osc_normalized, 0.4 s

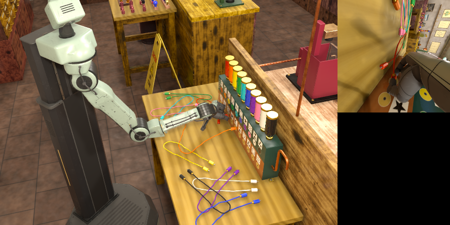R 449 609 43, 52 64 -56, -82 56 -12, 1, tips 25 43 128, 24 72 129, 8 54 76, -14 52 67. Base. Camera 1251 -811 1331, -52 60 -61, 78 62 -6

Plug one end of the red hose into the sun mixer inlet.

[0.018, 0.025, -0.002, 0.008, -0.006, -0.014, 1.00, 0.000, 0.000, 0.000, 0.000, 0.000, 0.000, 0.000, 0.000, 0.000, 0.000, 0.000, 0.000, 0.000, 0.000, 0.000]
